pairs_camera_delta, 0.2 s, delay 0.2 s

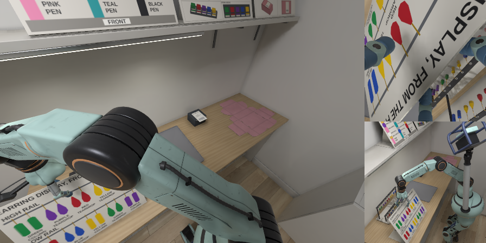R -433 233 466, 0 72 69, -52 -59 62, 77, tips 0 -45 147, 39 23 147, -42 25 147. Base. Camera 739, 0 -72 -70

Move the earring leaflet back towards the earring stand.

position x=-4 y=-34 z=-21 grip=-2 thumb thumb_x=+0 thumb_y=+0 thumb_z=+0 index index_x=+0 index_y=+0 index_z=+0 middle middle_x=+3 middle_y=-1 middle_z=+0 | base forward=+0 left=+0 turn_left=+0.0
